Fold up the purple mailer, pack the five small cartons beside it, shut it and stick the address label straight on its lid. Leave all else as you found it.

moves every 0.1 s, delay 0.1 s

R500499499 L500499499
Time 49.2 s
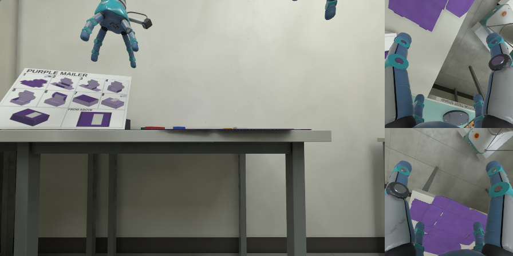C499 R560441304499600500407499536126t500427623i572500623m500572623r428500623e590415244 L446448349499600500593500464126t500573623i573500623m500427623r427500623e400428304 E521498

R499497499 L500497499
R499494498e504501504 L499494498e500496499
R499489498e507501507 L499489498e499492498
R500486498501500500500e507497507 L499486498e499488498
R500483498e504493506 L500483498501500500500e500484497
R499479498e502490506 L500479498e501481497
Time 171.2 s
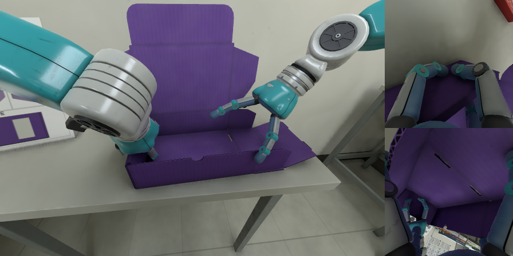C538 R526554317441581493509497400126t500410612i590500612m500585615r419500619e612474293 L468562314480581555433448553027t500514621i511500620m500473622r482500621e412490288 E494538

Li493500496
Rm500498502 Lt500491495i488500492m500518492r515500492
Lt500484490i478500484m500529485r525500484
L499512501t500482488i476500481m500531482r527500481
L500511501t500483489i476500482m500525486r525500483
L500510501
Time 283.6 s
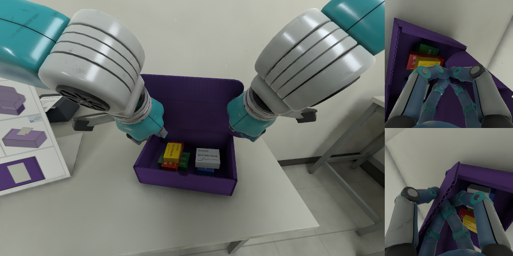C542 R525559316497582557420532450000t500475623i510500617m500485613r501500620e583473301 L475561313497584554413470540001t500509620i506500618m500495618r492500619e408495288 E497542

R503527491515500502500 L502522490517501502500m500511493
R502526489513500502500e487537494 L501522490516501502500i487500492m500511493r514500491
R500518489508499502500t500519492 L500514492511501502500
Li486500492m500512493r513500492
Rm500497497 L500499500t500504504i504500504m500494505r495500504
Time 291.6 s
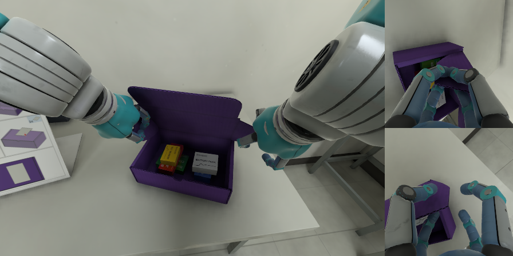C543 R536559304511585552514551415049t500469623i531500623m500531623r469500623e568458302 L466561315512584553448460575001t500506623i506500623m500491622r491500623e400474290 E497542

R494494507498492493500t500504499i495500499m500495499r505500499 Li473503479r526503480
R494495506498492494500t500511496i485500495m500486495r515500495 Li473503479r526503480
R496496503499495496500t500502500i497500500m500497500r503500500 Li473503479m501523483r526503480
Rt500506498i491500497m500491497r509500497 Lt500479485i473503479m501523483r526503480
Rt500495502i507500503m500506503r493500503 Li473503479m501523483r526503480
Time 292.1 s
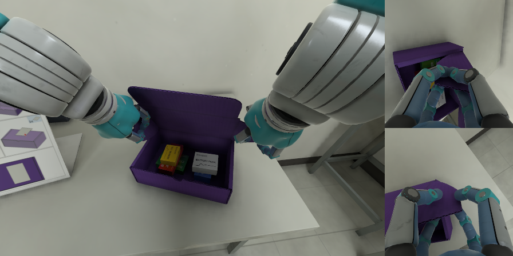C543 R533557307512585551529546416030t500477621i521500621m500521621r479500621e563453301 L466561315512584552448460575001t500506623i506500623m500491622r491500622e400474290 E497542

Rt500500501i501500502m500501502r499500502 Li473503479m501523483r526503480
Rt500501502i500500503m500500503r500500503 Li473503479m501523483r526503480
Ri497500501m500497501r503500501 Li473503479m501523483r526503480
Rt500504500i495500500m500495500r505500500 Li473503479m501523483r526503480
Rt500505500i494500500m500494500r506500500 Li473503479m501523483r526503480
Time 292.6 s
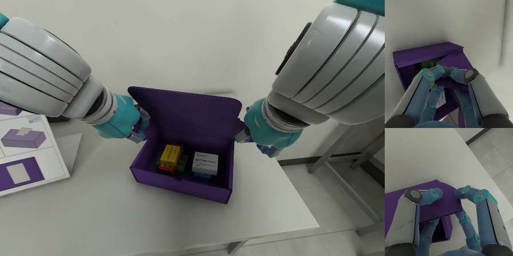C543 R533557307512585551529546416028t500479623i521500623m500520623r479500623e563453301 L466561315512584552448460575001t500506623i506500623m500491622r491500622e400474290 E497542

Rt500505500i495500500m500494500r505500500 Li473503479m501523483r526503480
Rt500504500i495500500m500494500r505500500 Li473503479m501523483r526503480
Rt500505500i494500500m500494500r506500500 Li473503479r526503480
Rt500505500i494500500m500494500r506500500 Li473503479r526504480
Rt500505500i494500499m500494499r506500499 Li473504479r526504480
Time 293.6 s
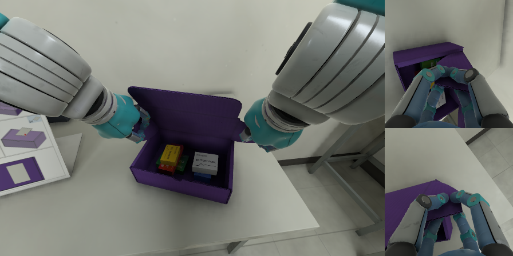C543 R533557307512585551529546416004t500490623i511500623m500508623r491500623e563453301 L466561315512584552448460575001t500506623i506500623m500491622r491500622e400474290 E497542

Rt500518488i472500480m500473479r527500480 Li473504479m501523484r526504481
Ri474500481r526500480 Li473504479m501523484r526504481
Li473504479m501522484r526504481
R500498499500500500500t500516489 Li473504479m501522484r526504481
Li473504479m501522484r526504481
Li473504480m501522485r526504481
R501498500499500500500t500518487i472500478m500472476r528500477 L500499501499500500500t500477483i471504476m501525482r529504478
R502496505494501501500t500519486i470500476m500470474r530500475 L501495505493501502500t500476482i469504474m501527480r530504476
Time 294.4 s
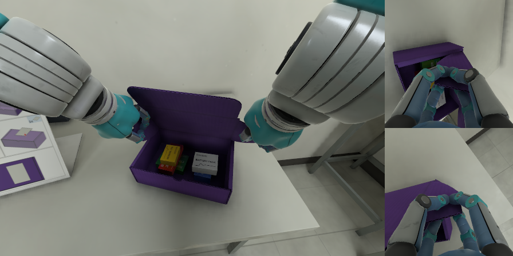C543 R533557307512585550529546416001t500492622i508500622m500507623r492500622e563453301 L466561315512584552448460576001t500506623i506500623m500491622r491500622e400474290 E497542

R503493509489503503500m500470473r530500474 L502491509487501502500t500476481i469504473m501527479r531504475
R501493507491507506500t500519486 L504491509488499501500i469504473m501527479r531504475
R498496503495512507500 L504493506492497500500i469504473m501527479r531504475
R497498499497515507500 L503495503495496499500i469504473m501527479r531504475
R496497499498516508500 L503495503495495499500i469504473m501527479r531504475
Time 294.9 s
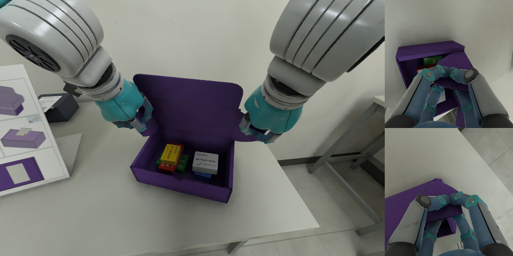C543 R533556310510592537514536408001t500492622i508500622m500507622r492500622e570449300 L467558318509592538447472580001t500506623i506500623m500491622r491500622e403467291 E497542

R495498499499516507500 L504496502496496499500i469504473m501527479r531504475
R494498498500517507500 L503497501498497500500i469504473m501527479r531504475
R493498498501518507500 L503497500498497499500i469504473m501527479r530504475
R493498498501518507500 L503497501498497499500i469504473m501527479r530504475
R494498498500518507500 L503497501498497499500i469504473m501527479r530504475
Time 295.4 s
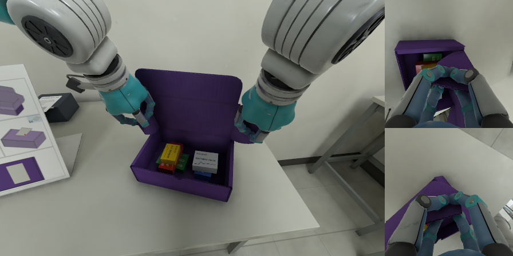C543 R531555309508594533480534408001t500492622i508500622m500507622r492500622e574452301 L468557319508594533441478578001t500506623i506500623m500491622r491500622e405465292 E497542

R494498498501518507500 L503497500i469504473m501527479r530504475
R493498499501518506500 L503497500499498500500i469504473m501527479r530504475
R492498499501517506500e499504501 L502498499498498500500i469504474m501527480r530504476
R492498499500517506500 L502498499498498499500t501475481i469504474m501527480r530504476
R492498499500518506500 L502498499499498499500i469504474m501527480r530504476
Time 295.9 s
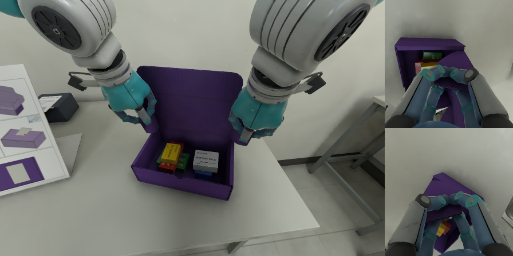C543 R527555308508595530448530420001t500492622i508500622m500507622r493500622e575455301 L469556320508595530437481576001t500506623i506500623m500491622r491500622e406465292 E497542

R492498499501518506500 L502498499499498500500i469504474m501527480r530504476
R492498499501518506500 L502498499498498500500i469504474m501527480r530504476
R492498500501518506500 L502499499499498499500i469504474m501526480r530504476
R492498500501518506500 L502499498500498499500i469504474m501526480r530504476
R492498501502517505500 L502499498500498500500i469504474m501526480r530505476
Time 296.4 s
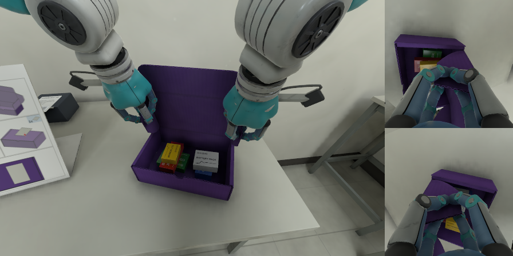C543 R523556309507596528421523442001t500492622i508500622m500507622r493500622e576459302 L470556320507595529434483573001t500506623i506500623m500491622r491500622e406465292 E497542

R493498501502517505500 L502499498499498500500i469504474m501526480r530505476
R493497501502518505500 L502499498499498499500i469504474m501526480r530505476
R493497503502516505500 L501499498500497499500i469505474m501526480r530505476
R494498512502503503500i470501476r530501474 L497499497501491499500i469505474m502526480r530505476
R496499522502488501500i470501476r530501474 L494500496502485500500i469505474m502526480r530505476
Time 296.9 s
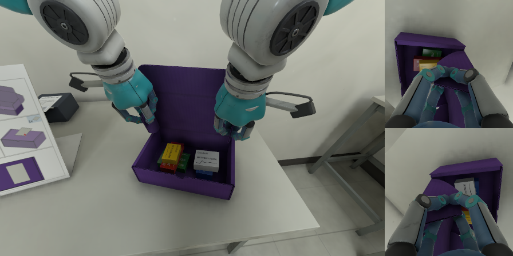C543 R520555311507596528406516469001t500492622i508500622m500507622r493500622e575463302 L470556320507596529430484569001t500506623i506500623m500491622r491500622e406466292 E497542

R496500526504482500500i470501476r530501474e500494500 L494501494503482500500i469505474m502526480r530505476
R496500524505482500500i470501476r530501474e499496499 L495502493504483500500t501475480i469505473m502526480r530505476
R497499513503489500500 L497502495503489500500t501475480i469505473m502526480r530505476e503504501
R499499503501496500500 Lt501475480i469505473m502526480r530505476
L500498500501499500500t501475480i469505473m502526480r530505476
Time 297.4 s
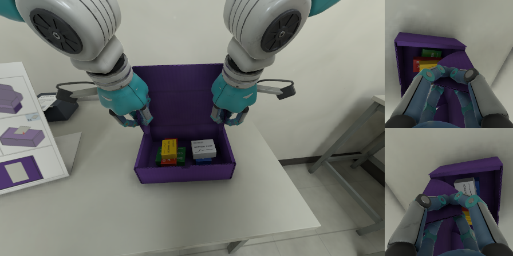C543 R518555321499594534417518447001t500492622i508500622m500507622r493500622e576462302 L467556318499594534414481548001t500506623i506500623m500491622r491500622e406467292 E497542

Lt501475480i469505473m502526480r530505476
Ri470501476m499469473r530501474 Lt501475480i469505474m502526480r530505476
R500499498502500500500t500518487i471501478m499470474r529501476 L500500498501500500500t501476481i470505475m502525481r529505477
R500504493508500500500t500517489i473501480m499472477r527501478 L500506493508500501500t501477482i472505477m502523483r527505479
R501510487516500501500t500516489i474501481m499473478r526501479 L500512487515500502500t501478484i473505479m502522485r526506481
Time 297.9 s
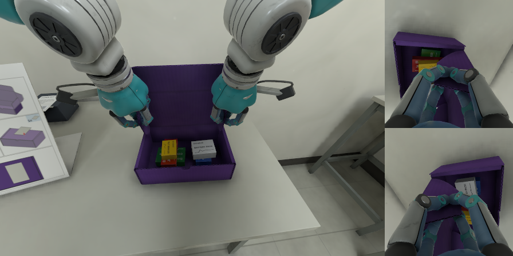C543 R518556321499593536417519448001t500492622i508500622m500507622r493500622e576462302 L467556318499593536414480548001t500506623i506500623m500491622r491500622e406467292 E497542

R500514484519500501500t500515490i475502482m499474479r525501480 L501516485519500501500t501479484i474506480m502521486r525506482
R500515485519500502500i476502483m499474480r525501481 L501517486519500501500t501479485i475506481m502520487r524506483
R500515487519500502500i476502483m499475480r524502481 L500517487518500501500t501479485i475506481m502519487r524506483
R500516488518500501500t500514491i477502484m499475481r524502482 L501518489518499501500t501480486i475506482m502519488r523506484
R499516490517500501500i477502484m499475481r524502482 L501519491518499501500t501480486i476506482m502519488r523506484
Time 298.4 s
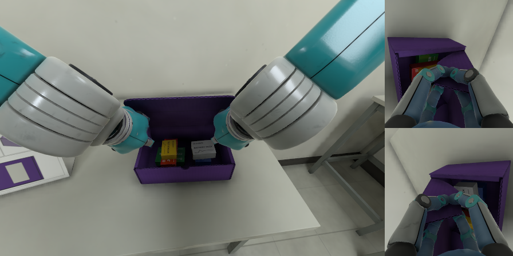C543 R518564315497576565417534457001t500492622i508500622m500507622r493500622e571475302 L467564311497576565415464539001t500506623i506500623m500491622r491500622e410480292 E497542

R499515491516500501500i477502484m499475481r524502482 L500518492516500500500t501480486i476506482m502518488r523506484
R499509494510500501500i477502485r523502483 L500512495510500500500t501480486i476506482m502518488r523506484
Ri478502485m499476481r523502483 Lt501480486i476506482m502518488r522506484
R500499500i478502485m499476481r523502483 Lt501480486i476506482m502518488r522506484
Ri478502485m499476481r523502483 Lt501480486i476506482m502518488r522506484
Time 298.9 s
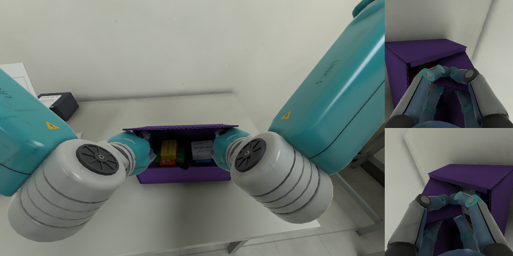C543 R518569313497563577416540464001t500492622i508500622m500507622r493500622e565487300 L468569309496563578415457531001t500506623i506500623m500491622r491500622e416493290 E497542

Rt500511494i483501490m499481487r518501488 Lt501480486i476506483m502518489r522506485
Rt500504498i494501497m500493496r507501496 Lt501480486i476506483m502518489r522506485
Rt500499500i501500500m500501500r499500500 Lt501480486i476506483m502518489r522506485
Rt500498500i502500500m500502500r498500500 Lt501480486i476506483m502518489r522506485
Rt500497499i503500499m500503499r497500499 Lt501480486i476506483m502518489r522506485
Rt500496499i503500499m500504499r496500499 Lt501480486i476506483m502518489r522507485
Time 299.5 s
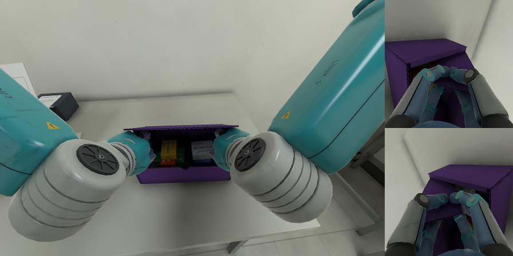C543 R518570313497563577416540464007t500489623i511500623m500509623r491500623e565487300 L468569309496563578415457531001t500506623i506500623m500491622r491500622e416493290 E497542

Rt500488500i512500500m500514500r487500501 Lt501480486i477506483m502518489r522507485
Rt500486501i513500500m500512501 Lt501480486i477507483m502518489r522507485
Ri512500500r490500501 Lt501480486i477507483m502518489r522507485
Rt500498501i508500500r492500501 Lt501480486i477507483m502518489r522507485
R500498499500499500500r493500501 Lt501480486i477507483m502518489r522507485
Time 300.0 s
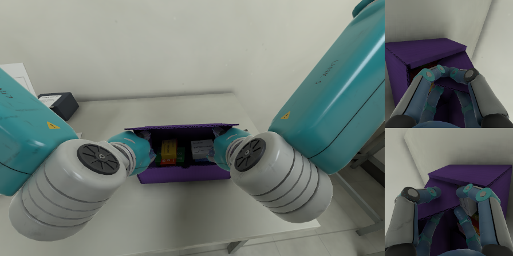C543 R518570313497563577416540463033t500475623i526500623m500521623r480500623e565487300 L468569309496563578415457531001t500506623i506500623m500491622r491500622e416493290 E497542

R502495494499498497500t500501500i501500500m500499500r498500500 Lt501480486i477507483m502518489r522507485
R504490488498496495500t500505498i492500498m500492497r508500497 Lt501480486i477507483m502518489r522507485
R505488484497495494500t500509496i485500495m500487494r514500494 Lt501480486i477507483m502517489r522507485
R506489483497496494500t500507497i487500496m500489496r513500496 Lt501480486i477507483m502517489r522507485
R504488480t500502500i497500500m500498500r503500500e495492502 Lt501480486i477507483m502517489r522507485
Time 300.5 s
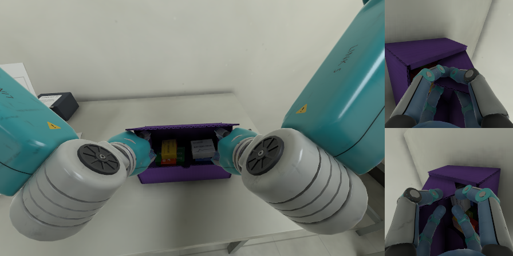C543 R520566308496566575421545457020t500480621i518500620m500513619r486500619e565484300 L468570309496563578415457531001t500506623i506500623m500491622r491500622e416493290 E497542

R505487478498499499500t500492502i509500503m500514504r486500504 Lt501480486i477507483m502517489r522507485
R523488487495499499500i510500504 Lt501480486i477507483m503517489r522507485
R542490499492499498500 Lt501480486i477507483m503517489r522507485
R546485508490498497500t500495501i507500501m500508501r492500501 Lt501480486i477507483m503517489r522507485
R536476513491497497500m500506500r494500500e539450498 Lt501480486i477507483m503517489r522507485e500500500
